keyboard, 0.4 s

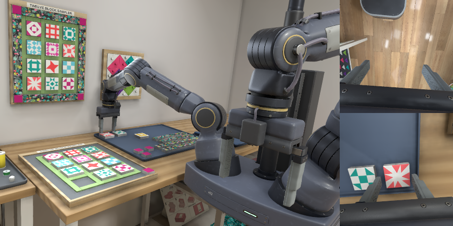R -285 380 1319, 0 100 0, -70 0 -72, 63. L 164 192 425, 0 100 0, 70 0 -71, 110. Base. Camera 421, 2 19 98, 100 -9 0

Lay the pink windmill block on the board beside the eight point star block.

R> a1 f14 s1 q1
